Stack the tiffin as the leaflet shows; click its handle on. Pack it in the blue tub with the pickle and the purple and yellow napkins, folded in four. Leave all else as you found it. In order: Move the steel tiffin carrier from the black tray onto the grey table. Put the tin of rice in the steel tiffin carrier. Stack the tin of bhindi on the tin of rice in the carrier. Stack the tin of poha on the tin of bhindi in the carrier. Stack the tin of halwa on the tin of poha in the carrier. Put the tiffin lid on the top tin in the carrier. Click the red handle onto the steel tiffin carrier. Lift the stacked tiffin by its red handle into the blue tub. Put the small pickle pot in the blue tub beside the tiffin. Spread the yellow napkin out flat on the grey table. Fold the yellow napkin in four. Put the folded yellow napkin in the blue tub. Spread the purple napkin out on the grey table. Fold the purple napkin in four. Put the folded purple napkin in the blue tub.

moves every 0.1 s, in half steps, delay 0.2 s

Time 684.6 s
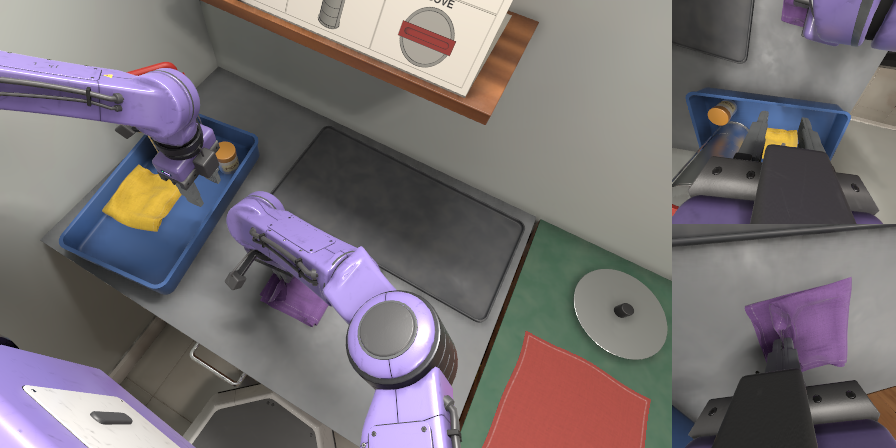C563 R484696318516598492587482454003e521600266 L448656345500600500456500410044e373571324

R489500505504500507500e513514495
R485500508504500509500
R483500508507500511500
R478502511507500511500
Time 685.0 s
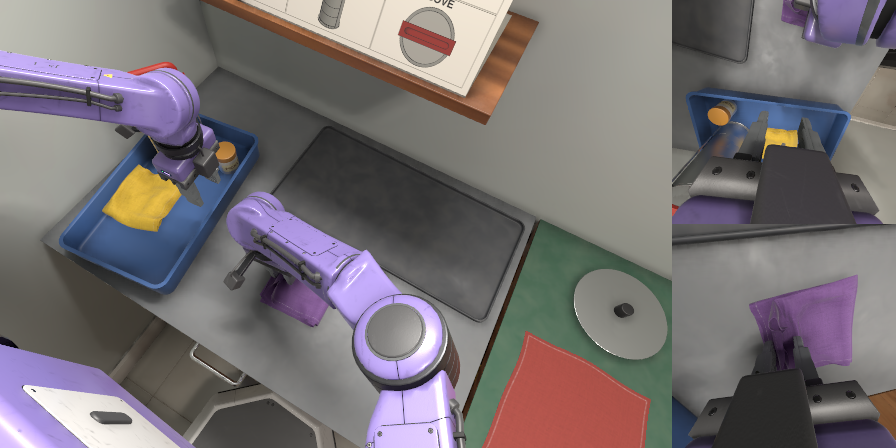C563 R482696319513599493588486454028e522601265 L448656345500600500456500410044e373570324

R474502512507500511500
R471502515507500511500
R470498513507500511512
R476488512504500509500
